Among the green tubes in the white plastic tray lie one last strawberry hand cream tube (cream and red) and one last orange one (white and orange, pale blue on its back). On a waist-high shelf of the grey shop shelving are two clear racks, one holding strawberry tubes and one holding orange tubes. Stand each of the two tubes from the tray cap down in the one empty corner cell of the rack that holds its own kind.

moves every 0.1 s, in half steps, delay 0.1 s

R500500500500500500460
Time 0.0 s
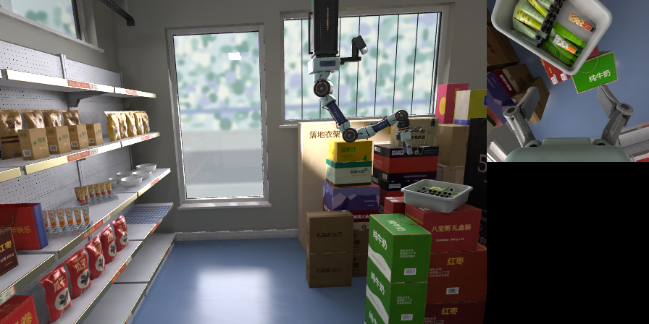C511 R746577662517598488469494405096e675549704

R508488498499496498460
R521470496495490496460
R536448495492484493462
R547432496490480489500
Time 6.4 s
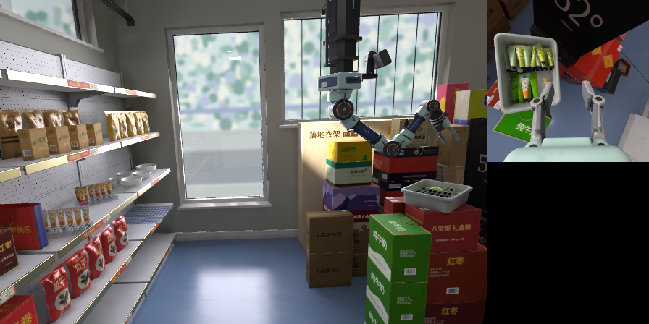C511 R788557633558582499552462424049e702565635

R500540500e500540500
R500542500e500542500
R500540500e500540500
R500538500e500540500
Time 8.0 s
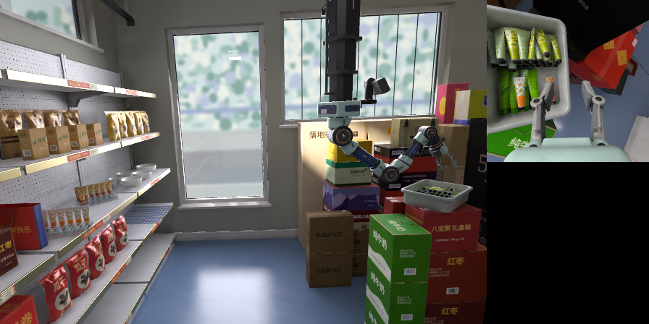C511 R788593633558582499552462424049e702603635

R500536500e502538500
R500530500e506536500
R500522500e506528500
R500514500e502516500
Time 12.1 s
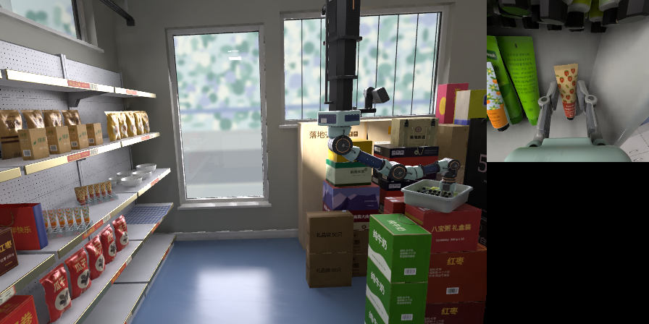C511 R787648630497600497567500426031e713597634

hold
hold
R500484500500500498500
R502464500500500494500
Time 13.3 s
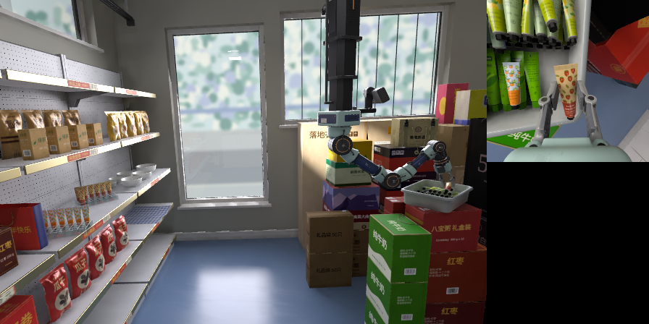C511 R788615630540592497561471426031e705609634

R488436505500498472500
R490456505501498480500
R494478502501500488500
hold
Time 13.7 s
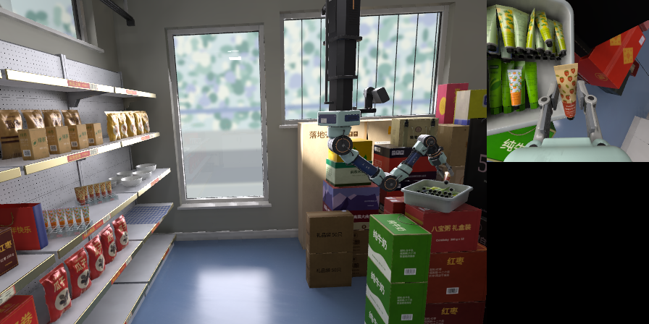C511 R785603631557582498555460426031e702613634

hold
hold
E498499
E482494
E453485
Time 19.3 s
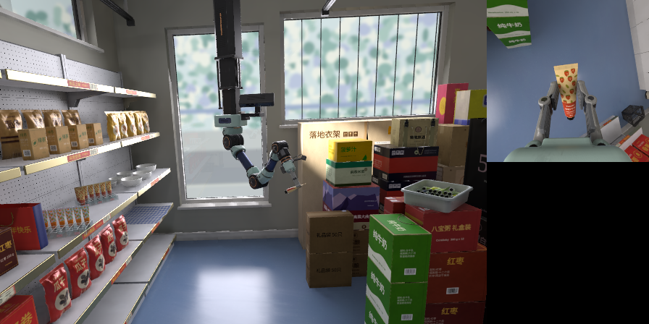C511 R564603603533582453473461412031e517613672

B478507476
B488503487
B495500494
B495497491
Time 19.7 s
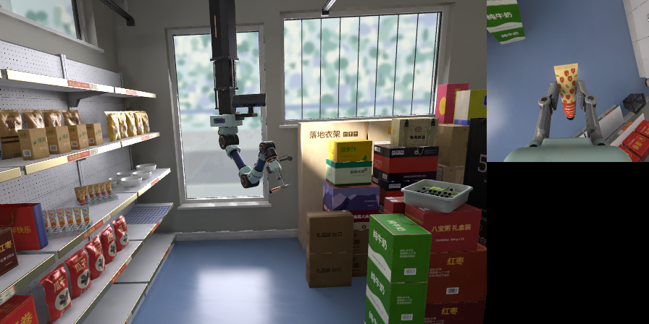C511 R548603605529582451466460415031e506613677

B489494481
B481491469
B474487459
B469485450
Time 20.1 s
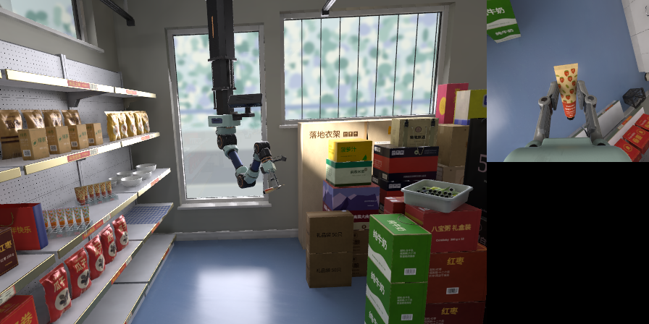C511 R536603601526582449462460417031e498613676

B463483442
B459481434
B455479428
B453478424
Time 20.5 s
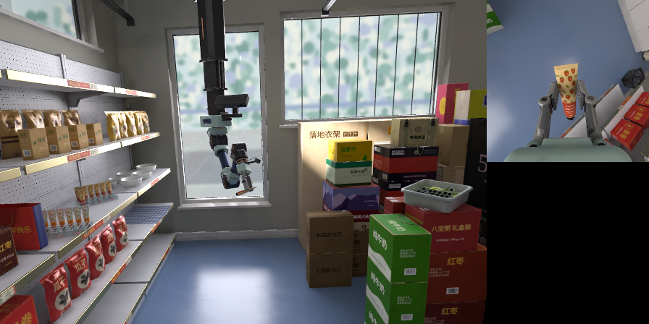C511 R496603596517582445448460424031e471613676

B451478422
B450478420
B450478421
B452478423
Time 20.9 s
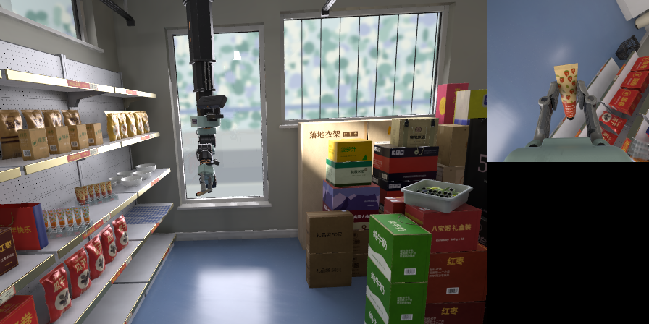C511 R440603600504582443432461438031e434613684

B454479425
B456480430
B460482436
B465484443
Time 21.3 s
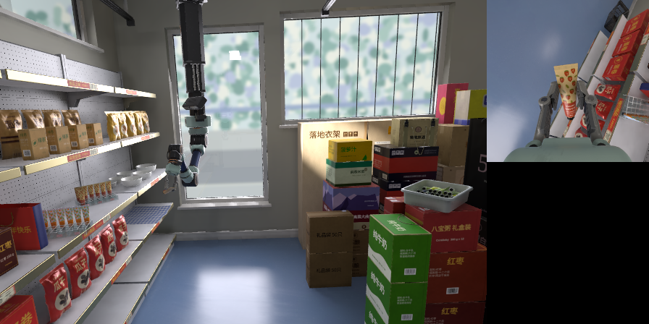C511 R390603616492582443420461455031e403613699

B471486453
B477488462
B483491472
B490495484
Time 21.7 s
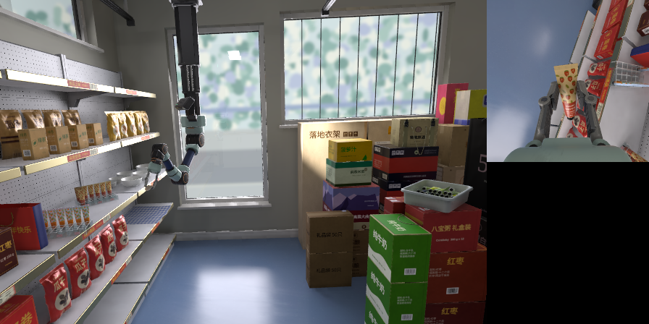C511 R358603633483582445414460467031e384613712

B497498494
hold
hold
hold
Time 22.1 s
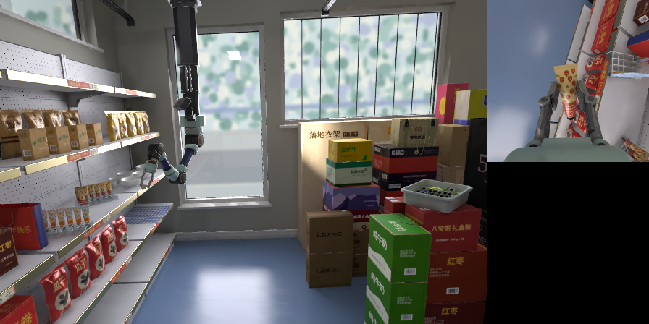C511 R353603636481582446413460470031e380613715

hold
hold
R484508510507490512500
R465518521517476526500
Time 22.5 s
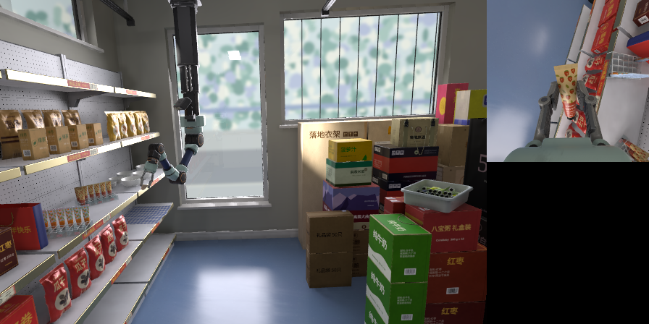C511 R353603636481582446413460470031e380613715

R448528530525464536500
R435532538533456542500
R428534543538452545500
R427534545543450545500
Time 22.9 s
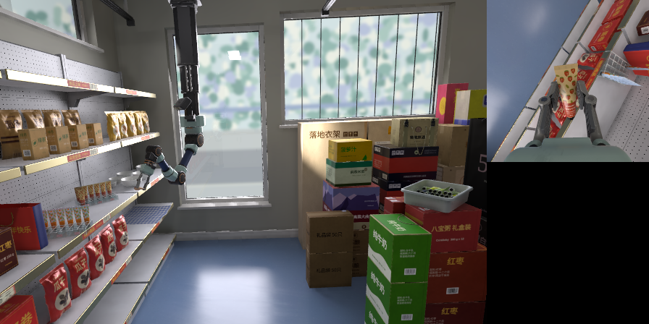C511 R343608642473585454436449443031e378614718

R428534548546450542500
R430532549549452537500
R434528550551456533500
R432526554554458530500
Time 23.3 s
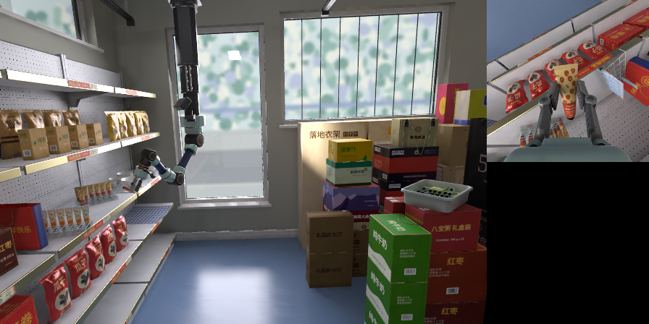C511 R325616653460587473483464408031e374616721

R436524556558462528500
R439518557559464524500
R442514561561468520500
R446510561561472516500
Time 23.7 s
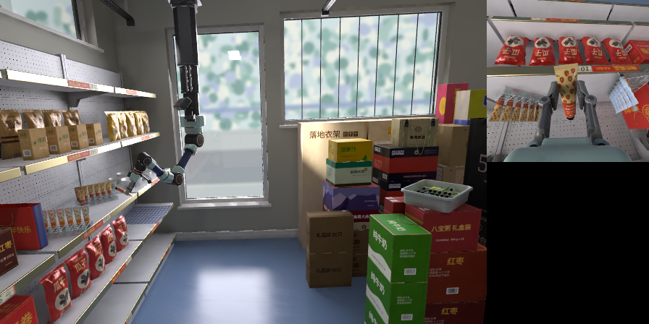C511 R313621664449586493512499401031e372616722

R451506561565476513500
R453502562565478511500
R457498562565478509500
R459496562564480504500
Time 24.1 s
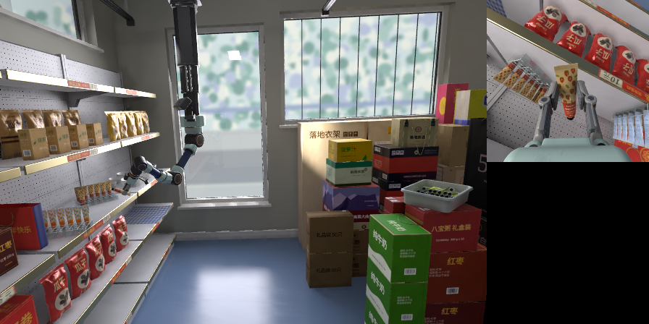C511 R301623679439576524530550419031e370616723

R460492561565482503500
R461488559566482501500
R461486559569482500500
R462486557570482498500
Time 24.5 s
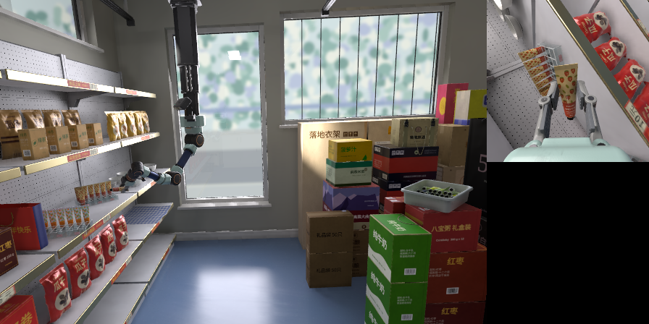C511 R292621692433558547539581457031e368617725

R461484553569482495500
R461484550570480494500
R460484547571480490500
R461486544570480489500
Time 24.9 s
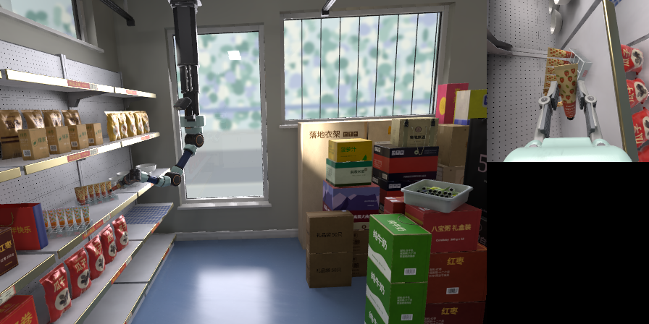C511 R285618702428536560546589501031e367619728

R460490543571480485500
R459492538570480483500
R458498537572482479500
R457502535573482477500
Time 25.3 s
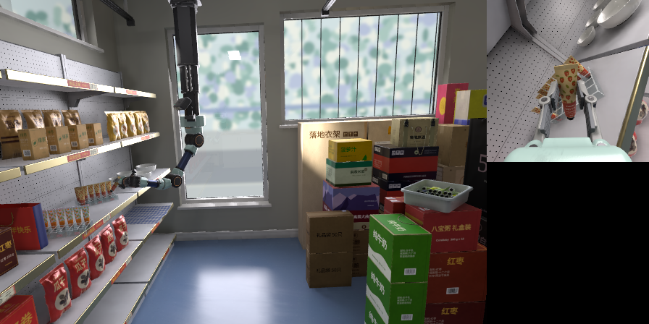C511 R276616711422512562551569551031e367623734

R459508534569482476500
R463514531564484473500
R468516525552488474500
R477514516535492482500
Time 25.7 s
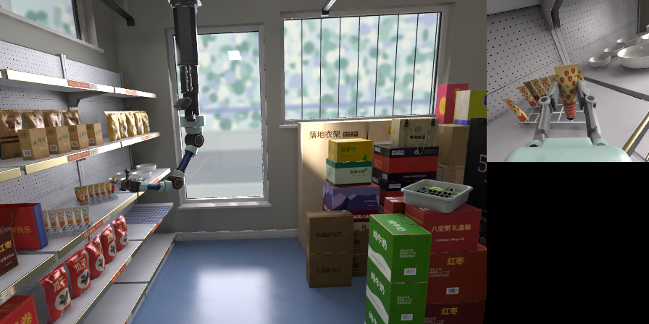C511 R266618719415497553552518583031e368629744

R488508507519496489500
R496504503
hold
R500500500500498500500
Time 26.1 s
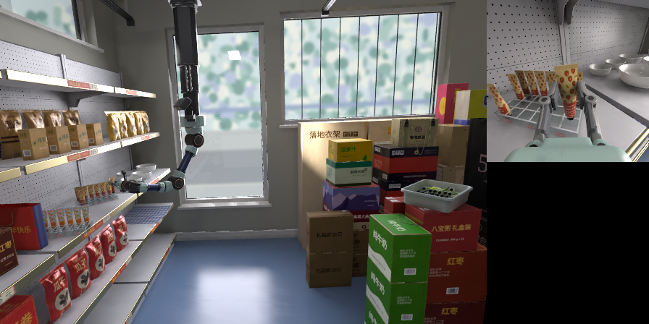C511 R264619720414496551551504586031e368630745

hold
hold
R502504496
R503510493500502500500
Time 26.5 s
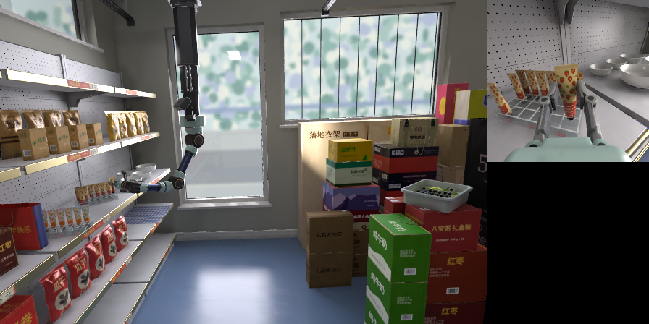C511 R264619720413496550550504587031e368630745

R503514493
R502516496
R500518500499500497500
R500520500
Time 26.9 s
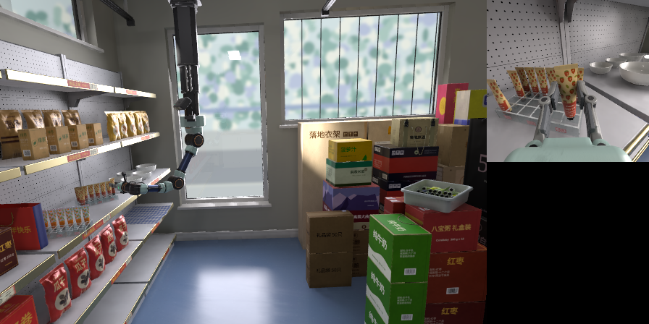C511 R265622719414496551551504586031e368630744

R500518500
R500518500
R500520500
R500520500
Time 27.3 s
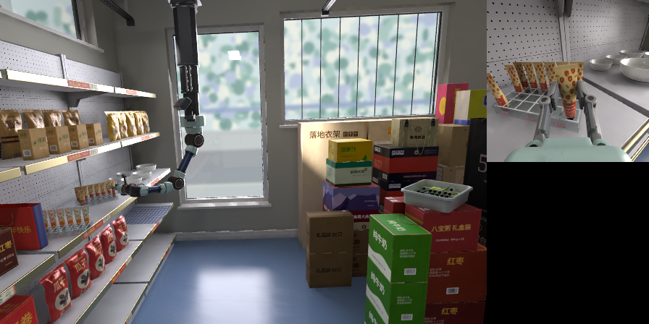C511 R265626719414497551551504586031e368630745

R500520500
R500520500
hold
hold
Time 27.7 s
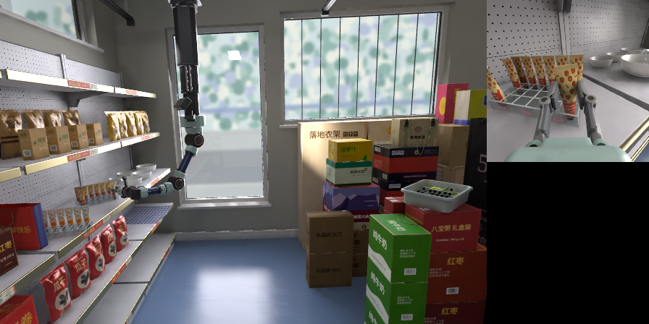C511 R265631719414497551551504586031e368630745

hold
R500502500500500500519
hold
hold
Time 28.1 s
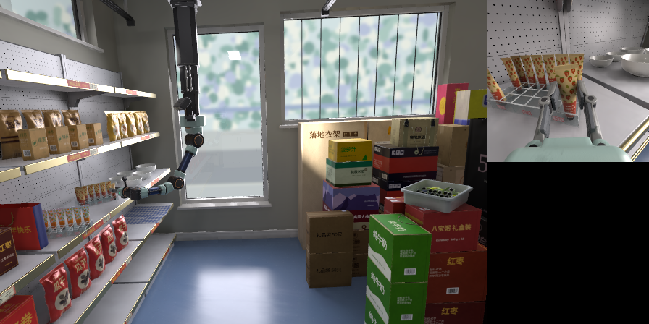C511 R265631719414497551551504586033e368630745

hold
hold
hold
R507498495
R519498489
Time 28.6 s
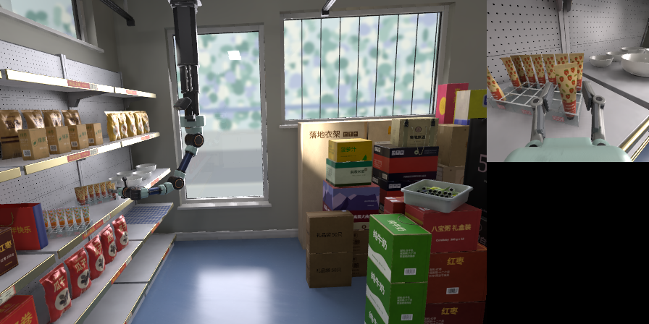C511 R265631720414497551551504586050e368630745

R531498482499500502500
R540498477497500501500
R542496472482504505500
R542498467459510511500
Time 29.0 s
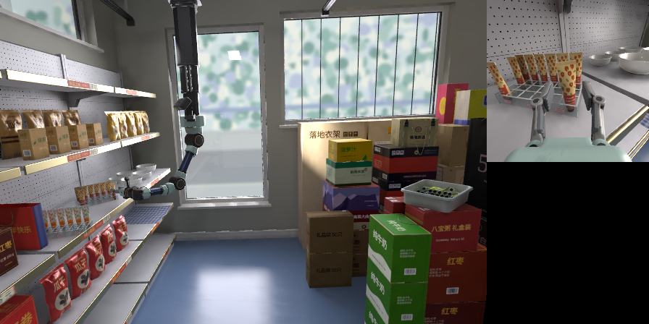C511 R271631716414497551550505586050e371631744

R540498464440516518500
R540500464433518519500
R540502464431520518500
R538504463430522515500
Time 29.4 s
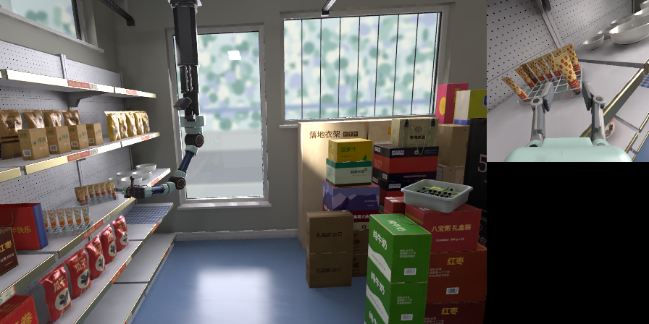C511 R280630709418509557555542572050e372628737

R538506458430524513500
R538506458430524511500
R539506456433526510500
R538506454434526508500
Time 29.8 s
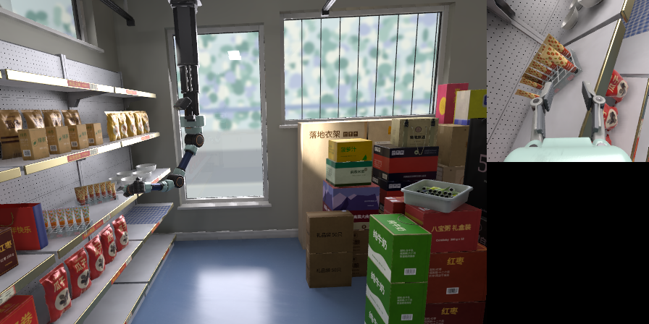C511 R289632699427534559557578526050e371621728

R538506449435526506500
R538506449434526504500
R538504445435524502500
R537502442437524501500
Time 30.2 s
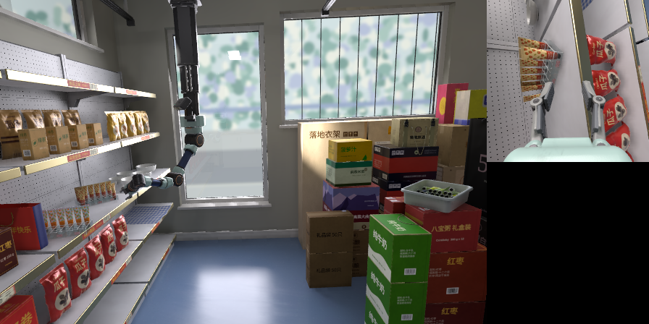C511 R297633690434555552554582482050e371618724

R538502440436524498500
R538498440437524497500
R541494438436526494500
R543490438437528492500
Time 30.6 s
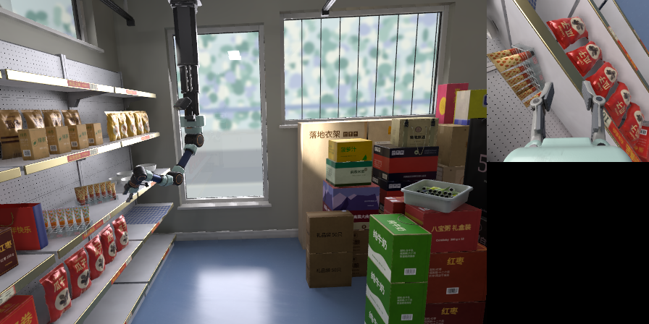C511 R305633677442574533547564439050e372616722

R545486439438530490500
R546484440441530489500
R550478437443532486500
R551474440442534483500
